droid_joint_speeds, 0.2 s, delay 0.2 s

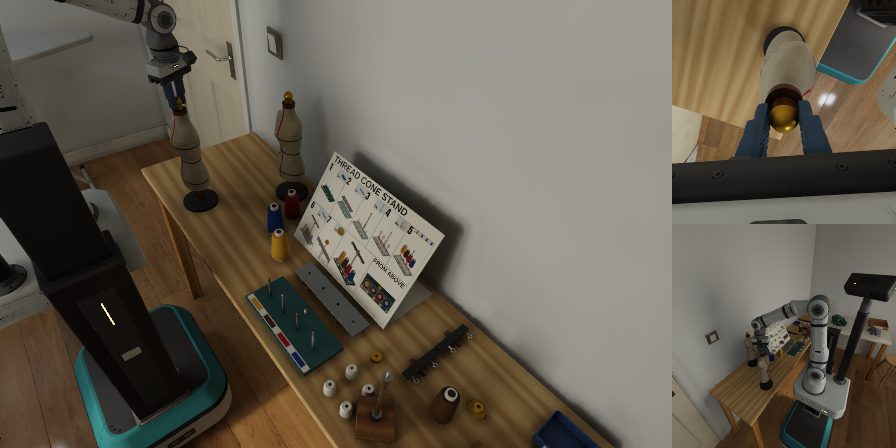R joints 79 0 118 1 62 -107, 137 -378 367, 1 0 -100, -46 89 -1, 26. Torso joints 532. Base. Camera -953 -70 919, 55 -47 -69, -61 -79 5

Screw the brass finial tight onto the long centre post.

[0.01, 0.00, 0.00, 0.00, 0.00, 2.06, 0.85, 0.000, 0.000, 0.000, 0.00]
